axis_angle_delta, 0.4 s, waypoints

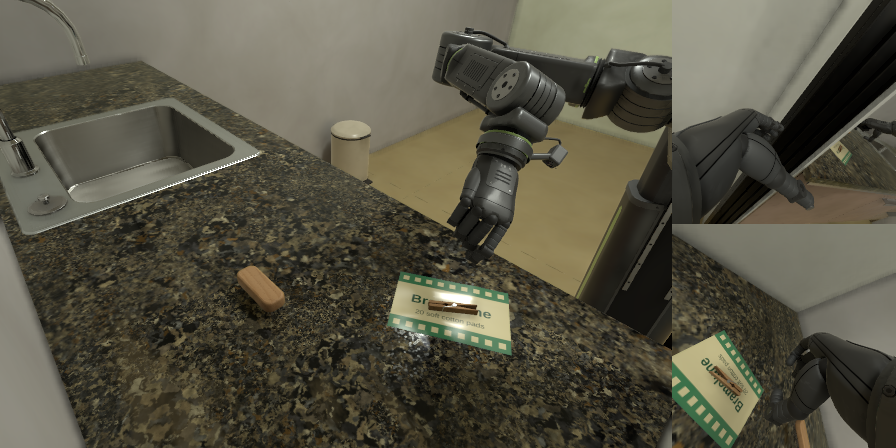R 441 -459 1027, 13 -33 -93, 98 21 6, 23, tips 14 15 90, 13 64 92, 6 37 62, -9 34 55, -18 33 50. L 444 37 1040, -31 -90 -31, -95 30 11, 81, tips 13 10 103, 18 -89 104, 3 -89 105, -11 -90 102, -24 -88 86. Camera 873 -465 1361, -75 -30 -60, -38 93 0

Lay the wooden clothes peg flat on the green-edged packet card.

done
